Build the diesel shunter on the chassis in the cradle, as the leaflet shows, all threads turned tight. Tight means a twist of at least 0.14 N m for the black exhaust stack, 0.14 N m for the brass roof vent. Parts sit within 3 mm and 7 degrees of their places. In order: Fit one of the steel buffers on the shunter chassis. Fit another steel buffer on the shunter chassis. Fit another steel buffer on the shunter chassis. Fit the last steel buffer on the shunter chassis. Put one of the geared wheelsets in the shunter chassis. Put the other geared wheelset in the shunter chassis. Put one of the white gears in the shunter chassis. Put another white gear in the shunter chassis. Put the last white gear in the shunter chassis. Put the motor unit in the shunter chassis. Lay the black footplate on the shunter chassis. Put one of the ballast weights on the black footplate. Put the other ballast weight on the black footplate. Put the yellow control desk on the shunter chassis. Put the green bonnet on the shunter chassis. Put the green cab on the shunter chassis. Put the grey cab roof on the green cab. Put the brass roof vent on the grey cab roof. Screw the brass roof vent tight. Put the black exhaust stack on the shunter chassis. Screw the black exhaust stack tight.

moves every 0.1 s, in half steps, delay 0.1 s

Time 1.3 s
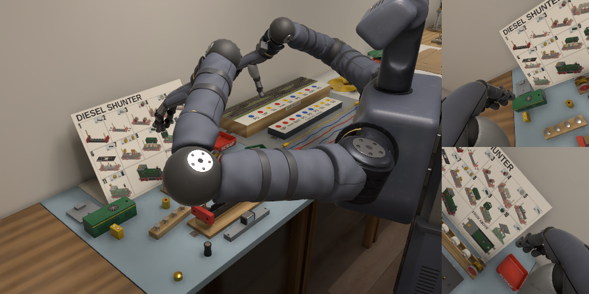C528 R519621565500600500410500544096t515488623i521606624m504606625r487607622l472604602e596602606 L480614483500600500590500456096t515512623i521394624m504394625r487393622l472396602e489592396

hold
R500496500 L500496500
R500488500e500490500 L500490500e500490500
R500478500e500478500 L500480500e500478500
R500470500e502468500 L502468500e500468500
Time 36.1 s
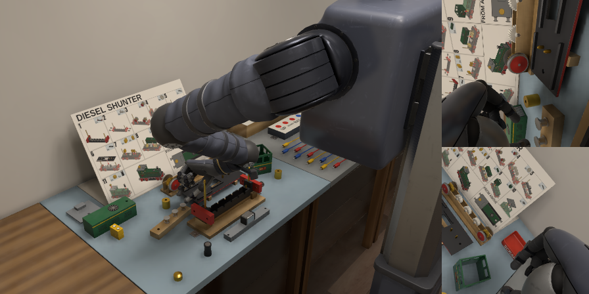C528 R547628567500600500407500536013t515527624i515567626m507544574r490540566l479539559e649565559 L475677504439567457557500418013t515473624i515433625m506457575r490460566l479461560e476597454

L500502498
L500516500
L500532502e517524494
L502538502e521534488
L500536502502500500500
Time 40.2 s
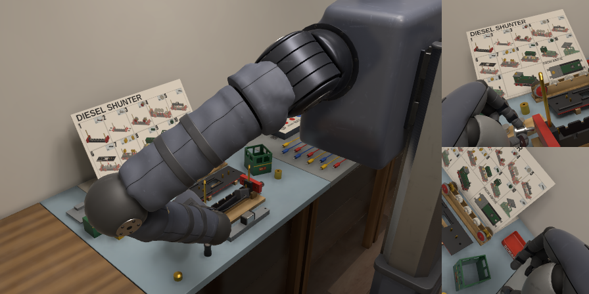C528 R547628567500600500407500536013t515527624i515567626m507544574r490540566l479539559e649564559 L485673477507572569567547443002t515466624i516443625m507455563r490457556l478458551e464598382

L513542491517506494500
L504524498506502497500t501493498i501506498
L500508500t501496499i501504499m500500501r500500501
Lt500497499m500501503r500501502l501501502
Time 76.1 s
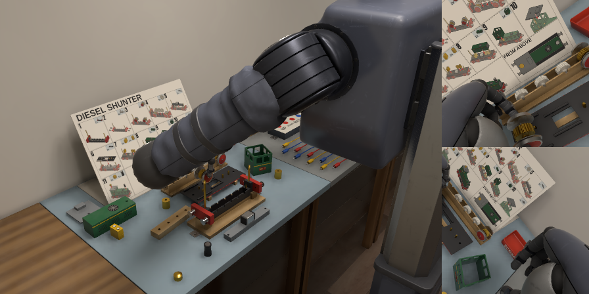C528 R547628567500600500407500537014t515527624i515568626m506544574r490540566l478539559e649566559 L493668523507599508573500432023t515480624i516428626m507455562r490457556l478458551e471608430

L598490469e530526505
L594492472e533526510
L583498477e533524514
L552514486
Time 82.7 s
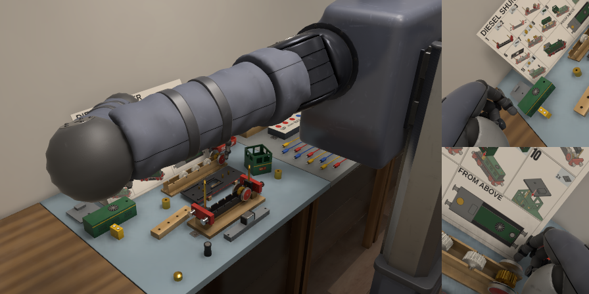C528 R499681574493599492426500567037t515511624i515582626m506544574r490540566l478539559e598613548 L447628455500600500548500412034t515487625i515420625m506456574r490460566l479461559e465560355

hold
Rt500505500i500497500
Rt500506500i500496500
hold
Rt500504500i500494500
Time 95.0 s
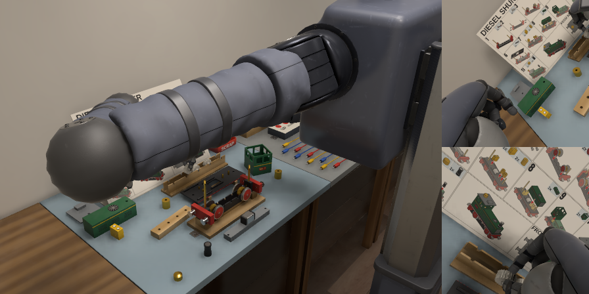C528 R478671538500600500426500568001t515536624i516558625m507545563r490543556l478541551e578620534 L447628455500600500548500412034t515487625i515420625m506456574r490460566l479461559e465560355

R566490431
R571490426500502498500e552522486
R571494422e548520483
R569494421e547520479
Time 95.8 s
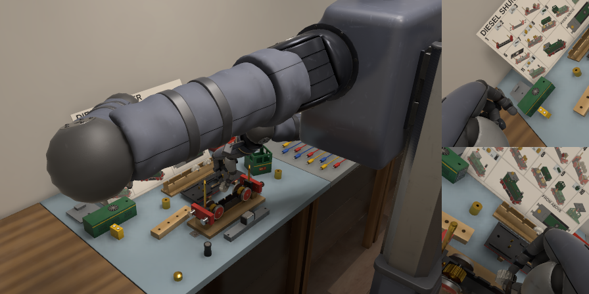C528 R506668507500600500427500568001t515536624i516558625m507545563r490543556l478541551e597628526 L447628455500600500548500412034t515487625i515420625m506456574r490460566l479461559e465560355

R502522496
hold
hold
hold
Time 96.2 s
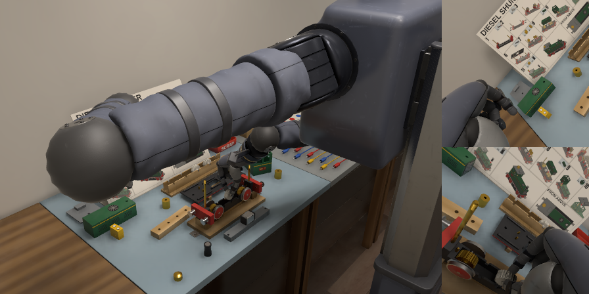C528 R507672506501600500427500568001t515536624i516558625m507545563r490543556l478541551e598629525 L447628455500600500548500412034t515487625i515420625m506456574r490460566l479461559e465560355

hold
hold
hold
R498500502
hold
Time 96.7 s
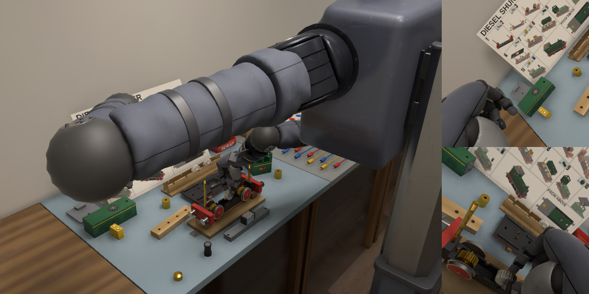C528 R507672506501600500427500568001t515536624i516558625m507545563r490543556l478541551e598629525 L447628455500600500548500412034t515487625i515420625m506456574r490460566l479461559e465560355

hold
hold
R498500500498506500500
R498502502496508498500
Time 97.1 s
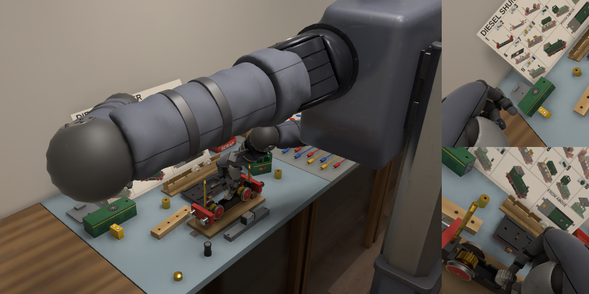C528 R507672506500600499428501570001t515536624i516558625m507545563r490543556l478541551e597629525 L447628455500600500548500412034t515487625i515420625m506456574r490460566l479461559e465560355

R498508502498506496500
R500514502500502498500
R500514500
R502516500
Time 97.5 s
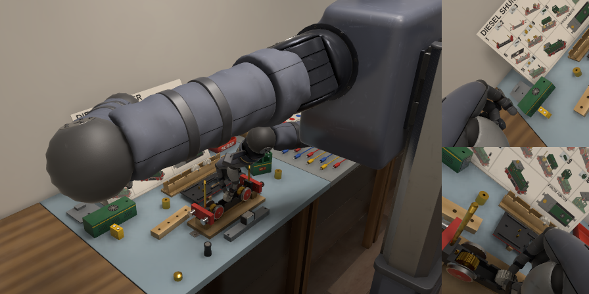C528 R506674506502600499430503571001t515536624i516558625m507545563r490543556l478541551e597629524 L447628455500600500548500412034t515487625i515420625m506456574r490460566l479461559e465560355

R500516500
R500514500
hold
R500502500
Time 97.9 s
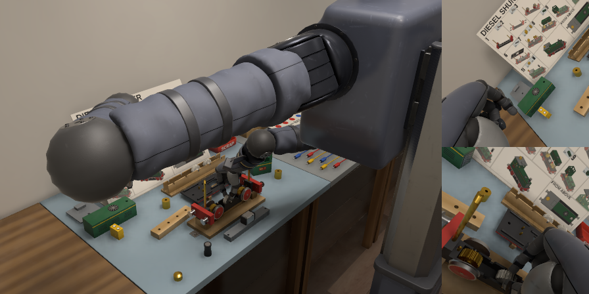C528 R506677506502600499430503571001t515536624i516558625m507545563r490543556l478541551e597630523 L447628455500600500548500412034t515487625i515420625m506456574r490460566l479461559e465560355

hold
Rt502508497
Rt502506498i501494498
Rt500502499i500498499
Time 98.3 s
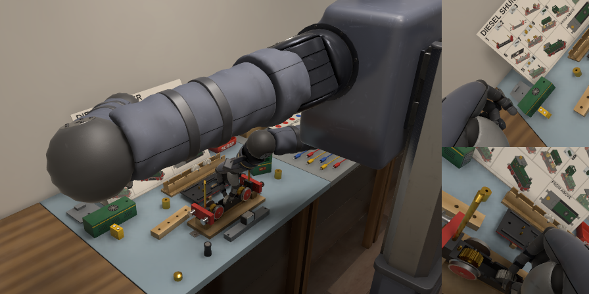C528 R506677506502600499430502571001t516536624i516559625m507545563r490543556l478541551e597630523 L447628455500600500548500412034t515487625i515420625m506456574r490460566l479461559e465560355

Rt500499500i500501500
Rt500498500i500502500
Rt500497500i500503500
Rt500496500i500504500
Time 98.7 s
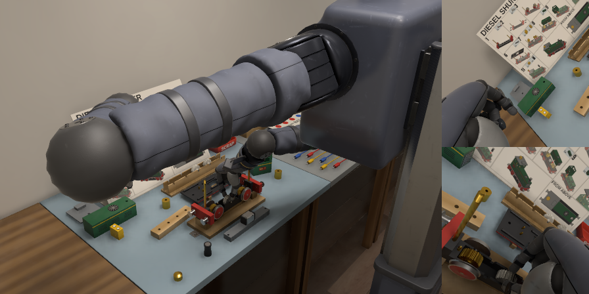C528 R506677506502600499430502571004t516534624i516561625m507545563r490543556l478541551e597630523 L447628455500600500548500412034t515487625i515420625m506456574r490460566l479461559e465560355

Rt499495500i499505500m500499505r500498504l500500503
Rm500499504r500499504l500499503
Rt500497500m500499507r500498507l501498506
Rl500499503
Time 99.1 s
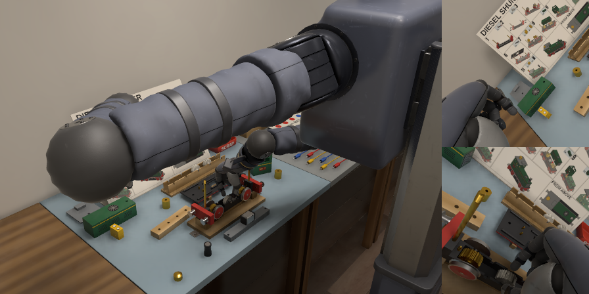C528 R506677506502600499430502571011t515529624i515566625m507544567r490541560l478540555e597630523 L447628455500600500548500412034t515487625i515420625m506456574r490460566l479461559e465560355

R500496500m499501504r500500504l500500503
R500480500m499501503r500500502l500500502
R500464504r500500502
R489456525m500500502
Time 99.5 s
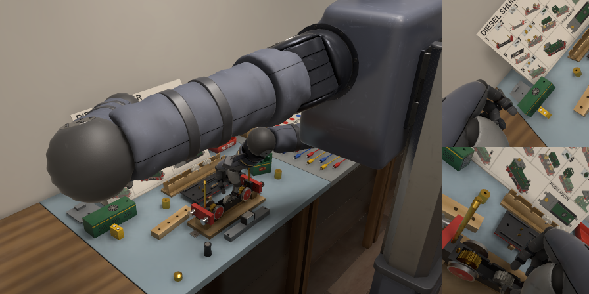C528 R506673506502600499430502571012t515528624i515566625m506544572r490541564l478540558e597629523 L447628455500600500548500412034t515487625i515420625m506456574r490460566l479461559e465560355

R476458548t500499500i500501500r500500502l501500501e480482534
R462474572500498500500m500500502
R451490591500496502500
R449496597500496502500m500499501l500500501
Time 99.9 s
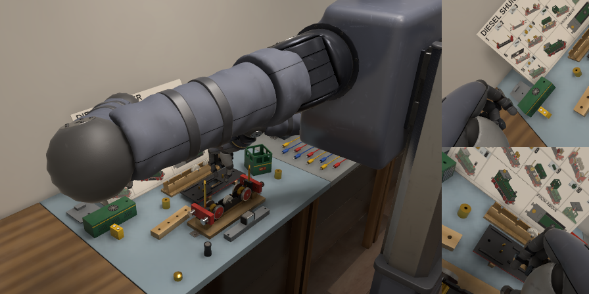C528 R498667521502600499429502570013t515527624i515567626m506544574r490541566l479540559e592625531 L447628455500600500548500412034t515487625i515420625m506456574r490460566l479461559e465560355

R451496597502496502500
R451496595e470470537
R451496595502498502500
R453498591502498502500
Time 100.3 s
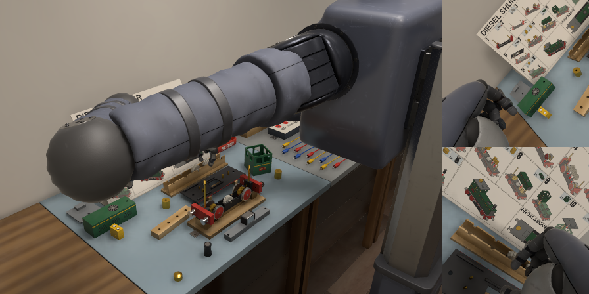C528 R487666543501600500427501569013t515527624i515567626m506543574r490541566l479539560e585619539 L447628455500600500548500412034t515487625i515420625m506456574r490460566l479461559e465560355

R459504578
R474520547500498502500
R492532515
R502526498
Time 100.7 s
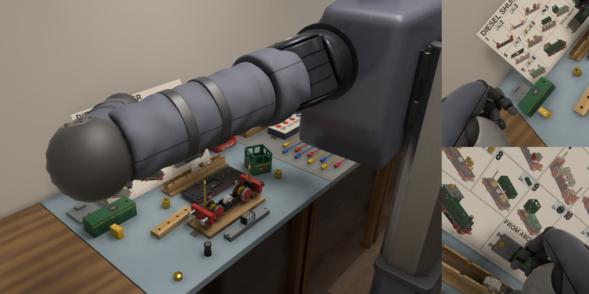C528 R481670554500600499426501568013t515527624i515567626m506543574r490541566l479539560e580616540 L447628455500600500548500412034t515487625i515420625m506456574r490460566l479461559e465560355

R502508498502500500500
hold
R500500500
R500502498
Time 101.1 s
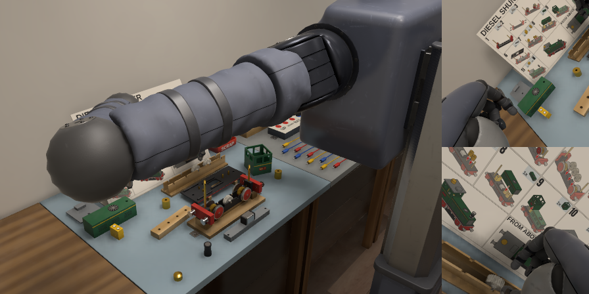C528 R481671554500600500426500568013t515527624i515567626m506543574r490541566l479539560e580617540 L447628455500600500548500412034t515487625i515420625m506456574r490460566l479461559e465560355

R500510498
R500520498
R500528500
R500530500
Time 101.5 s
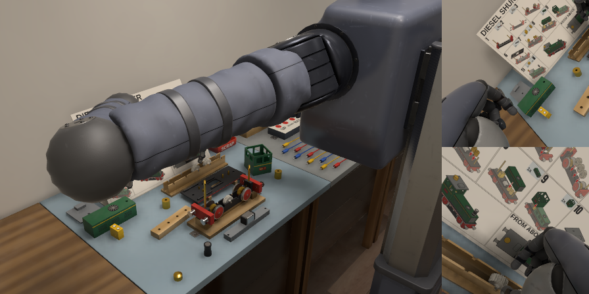C528 R481675554500600500426500568013t515527624i515567626m506543574r490541566l479539560e580617538 L447628455500600500548500412034t515487625i515420625m506456574r490460566l479461559e465560355

R498528500
R500522500
R502512500
hold
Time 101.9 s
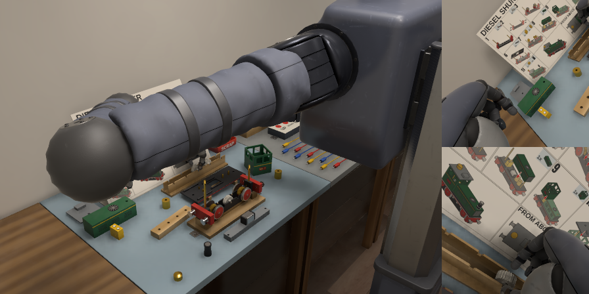C528 R481680553500600500426500567013t515527624i515567626m506543574r490541566l479539560e579618537 L447628455500600500548500412034t515487625i515420625m506456574r490460566l479461559e465560355

R500502500
Rt500503500i500495500
Rt500504500
Ri500494500
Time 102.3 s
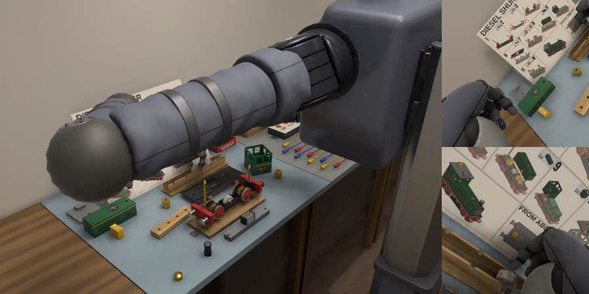C528 R481681553500600500426500567009t515529624i515564626m506543574r490541566l479539560e579618536 L447628455500600500548500412034t515487625i515420625m506456574r490460566l479461559e465560355

Rt500503500i501494500
Rt500503500i501494500
Rt500503500i501494500
Rt500503500
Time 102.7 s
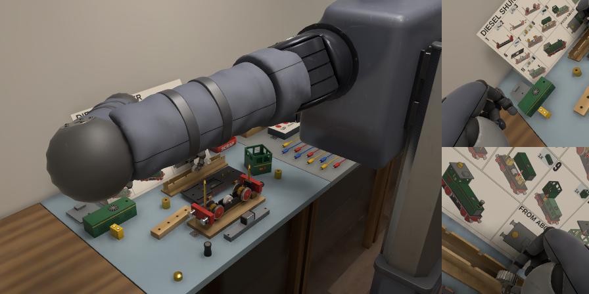C528 R481680553500600500426500567003t515533624i516558626m506543574r490541566l479539560e579618536 L447628455500600500548500412034t515487625i515420625m506456574r490460566l479461559e465560355

Rt500499500i500498499
Rt500504499i501494498m500500499r500500499l500500499
Rt501508497i502490496m500500497r500500497l500500497
Ri501491497l501500497
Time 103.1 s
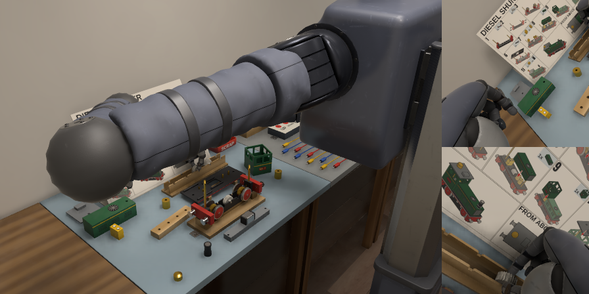C528 R481680554500600500426500568002t515533624i517556626m506543573r490541565l478540559e579618536 L447628455500600500548500412034t515487625i515420625m506456574r490460566l479461559e465560355

Rt501509498m500500497r500500497
Rm500500497r500500497l501501498
Rm500500497l501500498
Rt501508498m500500497r500500497l500500498
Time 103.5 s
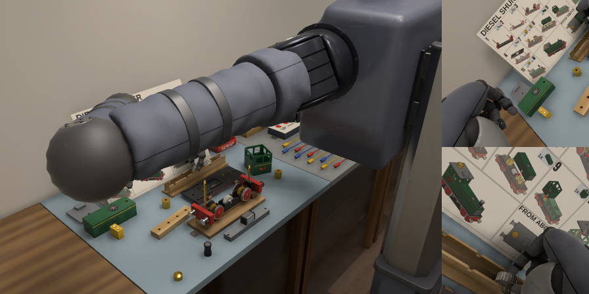C528 R481680553500600500426500568001t515534624i516556625m506543569r490541562l479540555e579618536 L447628455500600500548500412034t515487625i515420625m506456574r490460566l479461559e465560355

R500498500m500500497r500500497l500500498
R500488500
R500478500m500500497r500501497l500501498e503492512
R500476500
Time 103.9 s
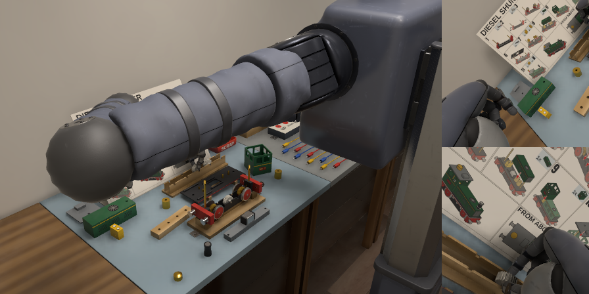C528 R481678553500600500426500568001t515533624i516556625m506544566r490541559l479540553e579618538 L447628455500600500548500412034t515487625i515420625m506456574r490460566l479461559e465560355

R500478500
R500480500m500501498r500501498l500501498
R502480498
R505482491
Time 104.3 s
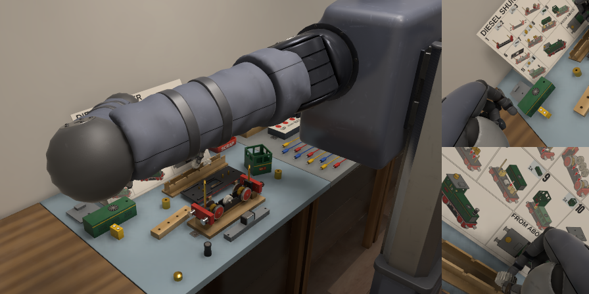C528 R481674553500600500426500568002t515533624i516556625m506544564r490542556l478542551e580617539 L447628455500600500548500412034t515487625i515420625m506456574r490460566l479461559e465560355

R508486481
R516490462
R527494441
R535494421
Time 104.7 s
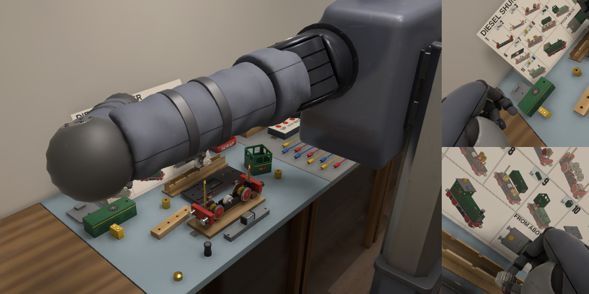C528 R484671545500600500426500568002t515533624i516556625m506545563r490542556l478542551e584619538 L447628455500600500548500412034t515487625i515420625m506456574r490460566l479461559e465560355

R539490410e527522477
R537490404500502500500e521522474
R537492402e518524468
R536494399e514524461
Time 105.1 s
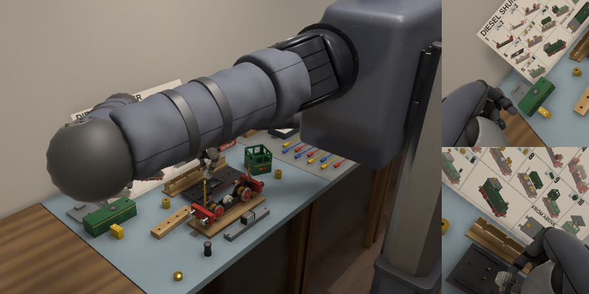C528 R493669524499600500427499568002t515533624i516556625m506545563r490542556l478542551e589625532 L447628455500600500548500412034t515487625i515420625m506456574r490460566l479461559e465560355

R533496401e509522459
R531494407e505520458
R526496416e501518460
R516514447e501512472
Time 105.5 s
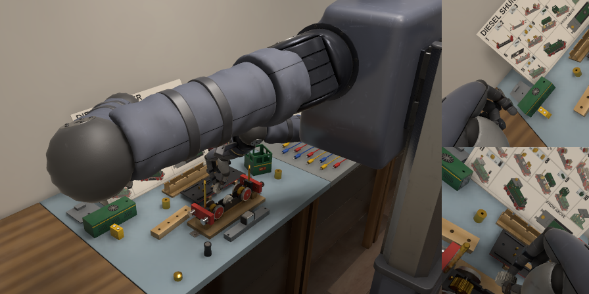C528 R500668504500600500427499568002t515533624i516556625m506545563r490542556l478542551e591629523 L447628455500600500548500412034t515487625i515420625m506456574r490460566l479461559e465560355

R507528477e504508484
R503522494e503504494
hold
hold
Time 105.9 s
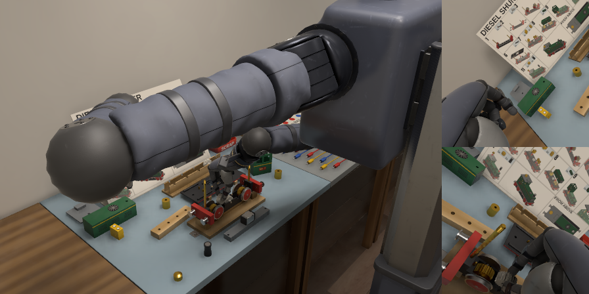C528 R501672501500600500427500568002t515533624i516556625m506545563r490542556l478542551e592630521 L447628455500600500548500412034t515487625i515420625m506456574r490460566l479461559e465560355

hold
R498500504496502496500
R497504506493504493500
R498508504
R498514502
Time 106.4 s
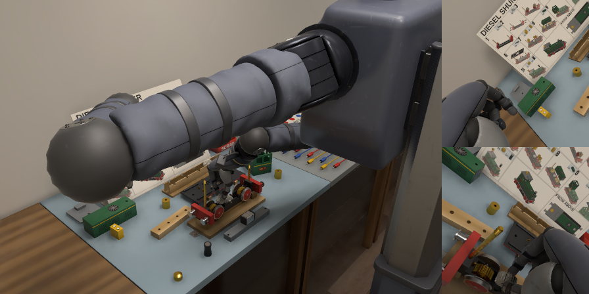C528 R501673501503600497428504569002t515533624i516556625m506545563r490542556l478542551e591630520 L447628455500600500548500412034t515487625i515420625m506456574r490460566l479461559e465560355

R500516500
R502514498
R500514500
R500514500
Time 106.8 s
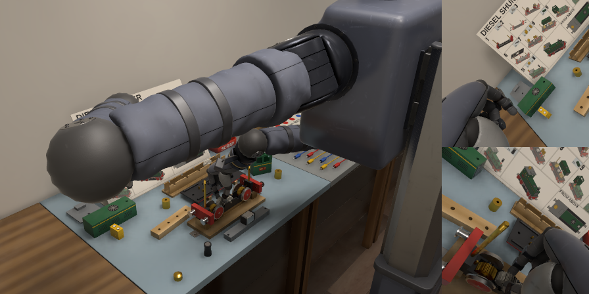C528 R501676501503600497428504569002t515533624i516556625m506545563r490542556l478542551e591630520 L447628455500600500548500412034t515487625i515420625m506456574r490460566l479461559e465560355

hold
R500504500
hold
hold
